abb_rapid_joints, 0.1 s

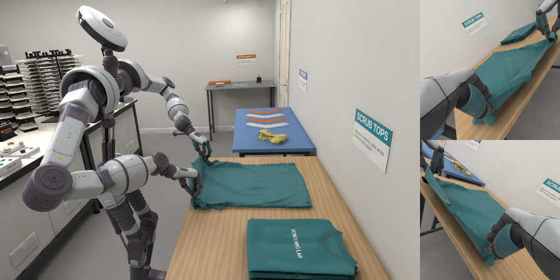R joints 22 67 -56 135 5 -45 57, 427 -180 73, 17 9 -98, 88 43 20, 0, tips 21 49 154, 31 65 156, 4 59 153. L joints 43 76 -79 135 -2 -39 71, 425 220 78, 18 -9 -98, -88 42 -20, 0, tips 18 -50 153, 30 -62 155, 6 -63 154. Torso joints 558. Base. Camera 683 -1318 763, -13 93 -35, 99 11 -7
T_ROB_R: MoveAbsJ [22.2,67.5,-55.9,135.3,5.3,-45.4,56.7], vmax, fine, tool0;
T_ROB_R: g_MoveTo 0.0;
T_ROB_R: Set_thumb [21.0,49.0,153.5];
T_ROB_R: Set_index [31.1,64.6,155.6];
T_ROB_R: Set_middle [3.7,59.1,153.3];
T_ROB_L: MoveAbsJ [42.7,76.0,-79.4,134.9,-1.9,-39.5,71.1], vmax, fine, tool0;
T_ROB_L: g_MoveTo 0.0;
T_ROB_L: Set_thumb [18.4,-49.8,153.1];
T_ROB_L: Set_index [30.0,-61.5,154.6];
T_ROB_L: Set_middle [5.9,-62.6,154.3];
Set_torso [557.8];
Set_base [0.0,0.0,0.0];

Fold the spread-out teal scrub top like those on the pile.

T_ROB_R: MoveAbsJ [23.9,67.7,-54.2,136.3,6.6,-46.5,57.5], vmax, fine, tool0;
T_ROB_R: g_MoveTo 0.6;
T_ROB_R: Set_thumb [26.0,85.9,135.4];
T_ROB_R: Set_index [27.8,36.7,142.3];
T_ROB_R: Set_middle [6.9,50.2,148.2];
T_ROB_L: MoveAbsJ [44.9,76.6,-78.0,135.9,0.4,-40.3,71.0], vmax, fine, tool0;
T_ROB_L: g_MoveTo 0.6;
T_ROB_L: Set_thumb [26.5,-86.7,136.0];
T_ROB_L: Set_index [27.9,-36.9,142.6];
T_ROB_L: Set_middle [7.0,-51.0,148.1];
Set_base [-0.1,0.0,0.0];
